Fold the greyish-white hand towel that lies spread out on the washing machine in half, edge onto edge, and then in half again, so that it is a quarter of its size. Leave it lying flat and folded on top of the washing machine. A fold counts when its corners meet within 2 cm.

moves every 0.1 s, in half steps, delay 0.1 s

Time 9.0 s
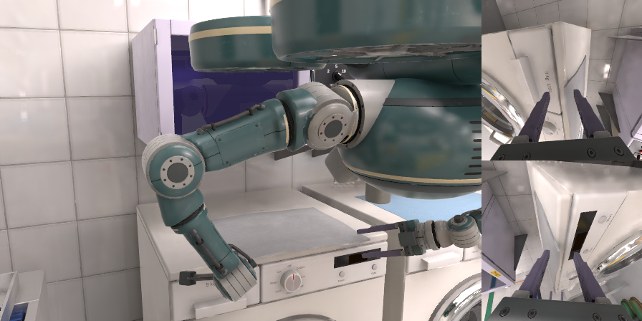C511 R575602491422533553514592463048e668551459 L490602457490538592485408536048e475530390

R499480497501500498460 L502480497500500500460
R501484496501500498463 L502482497500500500460
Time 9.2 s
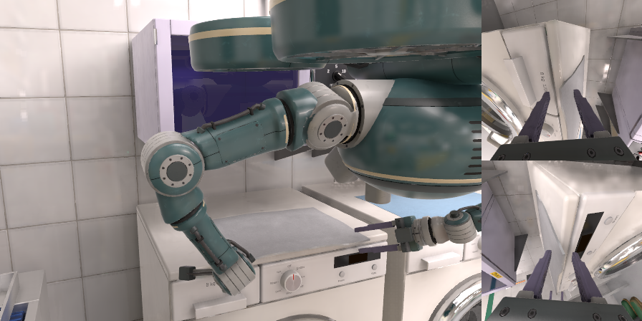C511 R575601492422534553514592463037e668550460 L490601458490538592485408536048e475529390

R501490498500500500500 L500490500500500500460
L500496500
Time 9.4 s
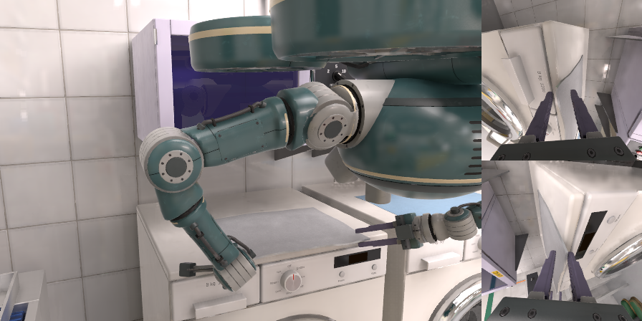C511 R575599492422534553515592463019e669549460 L490599458490538592485408536031e475527389

hold
R500500500
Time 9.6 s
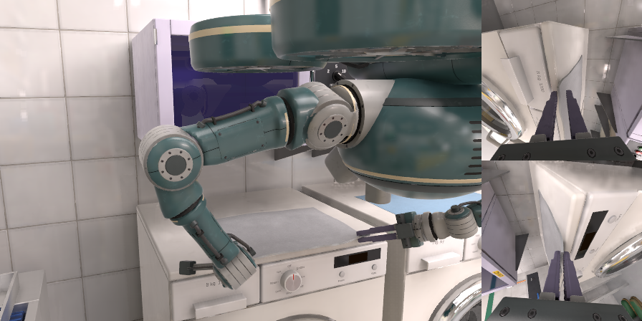C511 R575598492422534553515592463004e669549460 L490599458490538592485408536013e474527389

hold
hold
